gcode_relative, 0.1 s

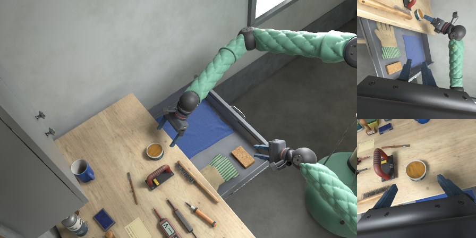R 870 -597 992, 70 -4 -72, -6 -100 0, 104. L 635 -252 1064, 30 -81 -50, -41 -59 70, 26. Camera 1169 212 2376, -24 -51 -83, -81 58 -12

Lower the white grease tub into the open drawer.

T1 G91 G1 X3.2 Y2.7 Z2.4
T2 G91 G1 X0.0 Y0.7 Z0.2
